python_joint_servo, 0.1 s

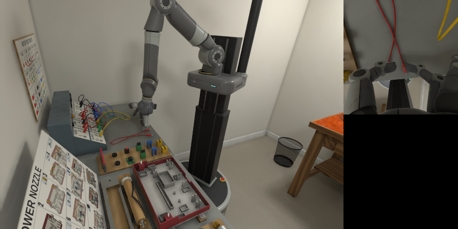R joints 30 47 -2 130 30 -7 61, 389 -232 55, 7 -14 -99, -50 -86 8, 19, tips 0 -22 158, 30 125 157, 0 20 160, -30 125 157. Torso joints 921. Base. Camera 1078 494 609, -73 -54 -43, -62 79 6
arm.servo_j([0.520, 0.827, -0.042, 2.276, 0.531, -0.119, 1.068])
arm.gripper.move(0.019)
arm.move_thumb(0.000, -0.022, 0.158)
arm.move_index(0.030, 0.125, 0.157)
arm.move_middle(0.000, 0.020, 0.160)
arm.move_ring(-0.030, 0.125, 0.157)
torso.move(0.921)
base.move(0.000, 0.000, 0.000)

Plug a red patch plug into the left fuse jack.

arm.servo_j([0.308, 0.837, -0.240, 2.195, 0.527, 0.184, 1.039])
arm.move_ring(-0.030, 0.125, 0.156)
